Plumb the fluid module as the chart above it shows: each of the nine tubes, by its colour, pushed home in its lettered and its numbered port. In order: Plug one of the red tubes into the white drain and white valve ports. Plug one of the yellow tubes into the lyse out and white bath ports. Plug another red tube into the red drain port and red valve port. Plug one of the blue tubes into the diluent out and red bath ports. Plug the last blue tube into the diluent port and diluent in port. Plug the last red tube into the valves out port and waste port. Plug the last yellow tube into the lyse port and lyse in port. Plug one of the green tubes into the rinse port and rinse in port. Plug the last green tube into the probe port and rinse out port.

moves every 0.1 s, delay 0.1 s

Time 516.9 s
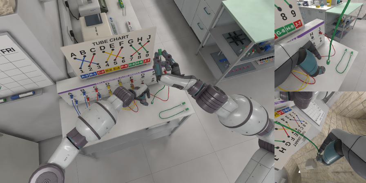C564 R526629355474483595404494472000t521543653i524572655m509555580e659689277 L515731351537591483474493404017t521468653i523415655m509446592e415674246

hold
hold
L502496498504500495500
L504493496506501491500
L502495496505501492500
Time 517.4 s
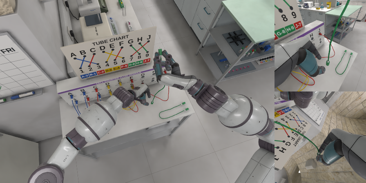C564 R526629355474483595404494472000t522543653i524572655m509555580e659689277 L516730351540590486474497404017t521468653i523415655m509446592e414675245

hold
L500500500
hold
hold
hold
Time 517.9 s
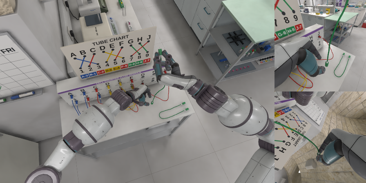C564 R526629355474483595404494472000t522543653i524572655m509555580e659689277 L517729350545589489473501404017t521468653i523415655m509446592e410678244

hold
L512502495499500503500t500497500i500504500
L522503490498500505500t500496500i501505500
L521502491498500504500t500496500i501506500
Lt500496500i501506500
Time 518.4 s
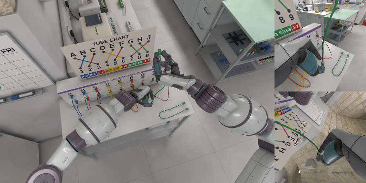C564 R526629355474483595404494472000t522543653i524572655m509555580e658689277 L522730347541590487473498404012t522465653i523420655m509446592e414674245

Lt500497500i501505500
Lt500497500i501505500
Lt500497500i501505500
Lt500496500i500505500
Lt500496500i500505500
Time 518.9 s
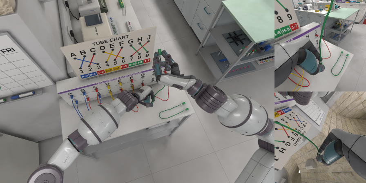C564 R526629355474483595404494472000t522543653i524572655m509555580e658689277 L522730347541590487473498404003t522460653i525428655m509446592e414674245

Lt500501500i500502500
Lt500497499i501504498
Lt500493498i501508497m500500496
Lt501489497i501510496
Li501509497m500500496
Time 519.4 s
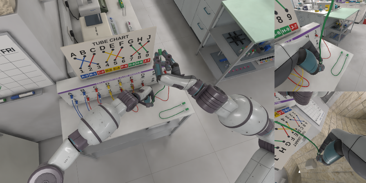C564 R526629355474483595404494472000t522543653i524572655m509555580e659689277 L522730347541590487473498404001t521460653i524430655m509445589e414674245

R501501500499500500500 L500499500501500501500t502488497i502511497m500500496
R506507501494501501500 L496491499504501504500t502487496i502512496m500500496
R513514502489502502500 L491481497509503508500i502513495m500500496e496492492
R520521502483503503500 L486470495514505513500t502487496i502514495m500500496e491494489
R525527503478505504500 L483465494517506517500m500500496e489496488
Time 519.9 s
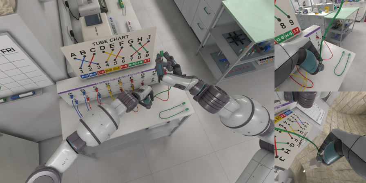C564 R530635356476495597404488476000t522543653i524572655m509555580e661690275 L519723347531595496469506405000t521459652i524430655m509445583e412671242

R527530505475506505500t500506499i501493498e511511494 L482460494519506519500e489497488
R527531506474505505500t500508498i501492497e508515498 L481461495519506520500m500499497e489500489
R525533506474505505500t501509497i502490497m500501499 L483461496519506520500e490502492
R523532506474506505500t501511497i502489497 L485461497519507519500e491504494
R520533504474506504500t501512496i502488496 L489461497519507519500e493506497
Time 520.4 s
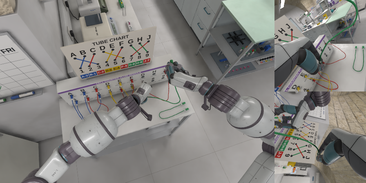C564 R544653358483536592404472494000t521543653i525571655m509556579e666695272 L508703346500596527454524414001t521459652i524430655m509444579e407671237

R518533503474506505500t502513496i502487495 L490461497519507519500e495509501
R514534503473506505500 L494461499519506519500e497510504
R512535504473506505500 L496462501519506519500e500503502
R508536503473505505500t502512496i502489496 L500463502519506519500e503496500
R506535502473506505500t502510497i501490497 L502462503519506520500e504497502
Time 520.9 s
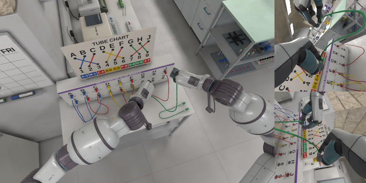C564 R551672358486572568408465518000t521543653i525571655m509556579e667697271 L504682347475577559436532430001t521459652i524430655m509444579e406674237

R502535500472506505500t502509498i501492498 L506461503519506519500e506495503
R498536499473506505500t501505499i500495499 L508462505519506518500e507493502
R495538499473505505500 L512463506519507518500e508499507
R493538499473506505500i501494498 L514464507518507518500e509502510
R490538498473506505500 L517464510518506518500e511496508
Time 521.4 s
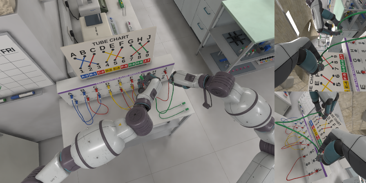C564 R550690356483593533413470540001t521543653i524572655m509556579e665699274 L507663349464547581420529447001t521459652i524430655m509444579e408672239

R487540497473506505500m500499501 L519463511518506518500e513490505
R484539495473505505500 L523463511518506517500e515497511
R482540495473506505500 L524463511518506517500e516503515
R479540495474506506500 L526465514518506517500
R479541495474506506500t502507498 L527465514517506516500
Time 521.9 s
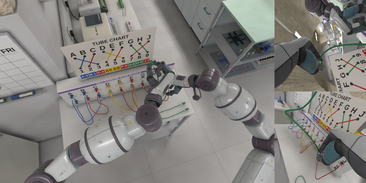C564 R541712352473595485422488561000t521543653i524572655m509555580e659704281 L519641356465504593408515464001t521459652i524430655m509444579e418670245

R481535494477505505500t502506498 L524468512515505514500
R486527495482504504500 L519474508512504511500
R491515496490502502500 L510485504508503507500
R496506498 L503495502
hold
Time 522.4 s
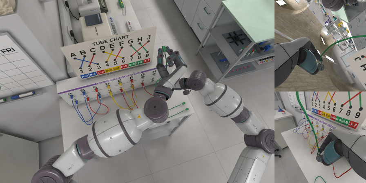C564 R534723349467586462425500567000t521543653i524572655m509555580e656710284 L528629360471483594404505471001t521458652i524430655m509444579e423667248

hold
hold
hold
L501500500
hold
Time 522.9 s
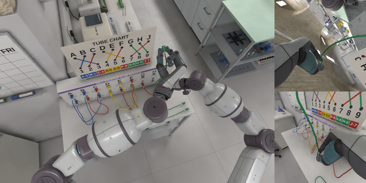C564 R534723349467587463426500567000t521543653i524572655m509555580e656710284 L528629360471482594404505472001t521458652i524430655m509444579e423668248

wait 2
Rt500503499i500497499
Rt499500500i500499500 L500501500
Rt500499500i500501500
hold
Rt501499500i500501500
Ri500502500 Lt503487497m500500499
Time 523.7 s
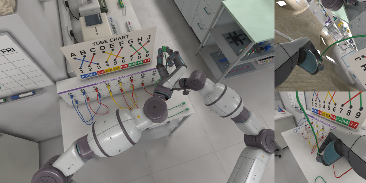C564 R534723349467587463426500567003t521541653i524573655m509555580e656710284 L528629360471482594404505472001t521458652i524430655m509444579e423668248

Rt500495500i499505500m500500501
Rt500491500i499509500m500499506
Rt500491500i499509500m500499505
Rt500495500m500497506
Rm500498505
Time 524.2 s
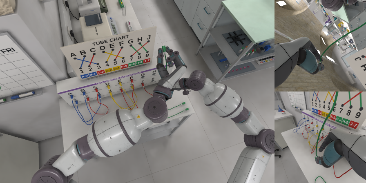C564 R534723349467587463426500567015t521533653i523583655m509554585e656710284 L528629360471482594404505472001t521458653i524430655m509444578e423668248

hold
Rm500500503
Rm500501502
R502503503
R506510508m499501502e501502500
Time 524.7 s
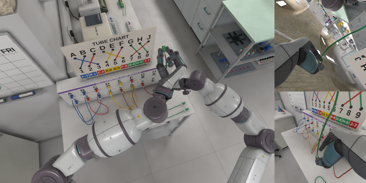C564 R534723349467587463425500567016t521532653i523584655m509553590e656710284 L528629360471482594404505472001t521458653i524430655m509444578e423668248

R509514512m499501502e502503499
R510513512
R507509509m500501501
hold
hold
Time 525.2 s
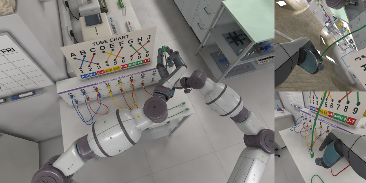C564 R538729354467586463425500567017t521532653i523584655m508554592e657712284 L528629360471482594404505472001t521458653i524430655m509444578e423668248

R500500499500500500500
hold
R499500499499500498500
R497499496497500495500
R496498494496500493500
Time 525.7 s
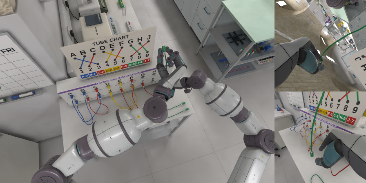C564 R538729354467587462425501567017t521532653i523584655m508554593e656712284 L528629360471482594404505472001t521458653i524430655m509444578e423668248

R496498493496500493500
R498498495497500494500
hold
L501500500
hold
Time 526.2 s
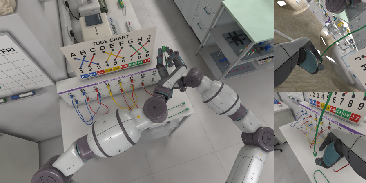C564 R537728351476587457426512566017t521532653i523584655m508554593e652708286 L528629360471482594404505472001t521458653i524430655m509444578e423668248

R500500500
hold
hold
R499500499
R499500499499499500500
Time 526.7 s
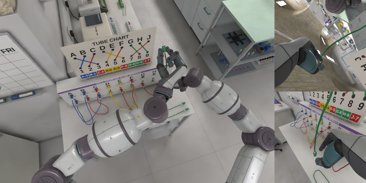C564 R537728351476587457426512566017t521532653i523584655m508554593e652708286 L528629360471482594404505472001t521458653i524430655m509444578e423668248

hold
R499500500500500500500
hold
R499500499t500501501i500497500
R496500493501500503500t500504500i500494500
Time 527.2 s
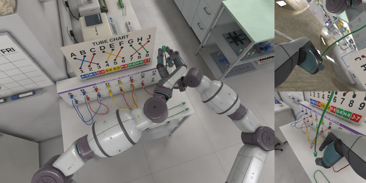C564 R536728351476587457426512566017t521532653i523584655m508554593e652708287 L528629360471482594404505472001t521458653i524430655m509444578e423668248

R492500488502500505500t500505500i500494500 Lt504486496i502513496
R494499490502500505500t500505500i501494500
R497499495t500504500i501494500
Rt500504500i501494500
Rt500505500i501494500
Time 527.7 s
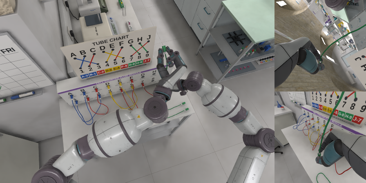C564 R534728347471586459425507566006t521538653i524575655m508554593e655710285 L528629360471482594404505472001t522458653i524430655m509444578e423668248

Rt500505500i501494500
Rt500502500
Rt500503499i500495498
Rt501508497i501492496m500500497
Rt501512496i501490496m500499496
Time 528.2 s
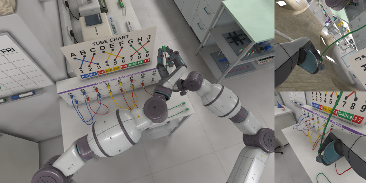C564 R534728347471586459425507566002t521540654i524570655m508554593e655710285 L528629360471482594404505472001t522458653i524430655m509444578e423668248

Rt501511497m500500496
Rm500500496
Ri502489497m500500496
Rm500500496
R501500501
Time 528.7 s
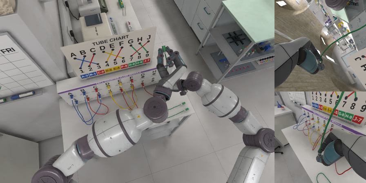C564 R534728347471586459425507566000t521541653i524570655m508554586e655710285 L528629360471482594404505472001t522458653i524430655m509444578e423668248

Rt502510497m500500496
Lt502487496i502514495
Rm500500496
hold
R501500500503499499500t503514496i502486495m500501498 L496505497499500499500t503486495i503515494
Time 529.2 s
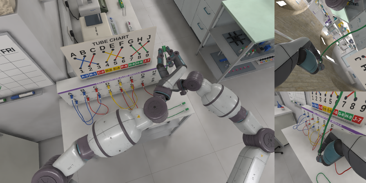C564 R534728347471586459425507566000t521541653i525570655m509554581e655710285 L528629360471482594404505472001t522458653i524430655m509444578e423668248

R502500500507497499500t503515495i502485494m500502499 L488514492497500499500t503485495e486501491
R504499499511494498500t503516495i502484494 L479525485494500499500e476506486
R506498498515492498500e508496494 L472531480493500498500e469511483
R507498499517491498500 L470537478492501497500e467515482
R508499499518491498500 L470539478492501497500e466515479
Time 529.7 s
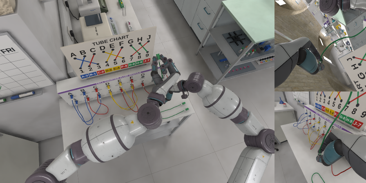C564 R536728348476592470421500561001t521542653i524570655m509556579e657710284 L521638355471489595404505472000t522458653i525430655m509444578e415671243

R507501501519491497500 L472542481491500497500
R506502503520490497500 L475545486490500497500
R503506506521489497500 L484547495490500497500
R499511511522489497500 L494550507490500498500e493516502
R496514514522489497500 L503551516490500498500e502514510
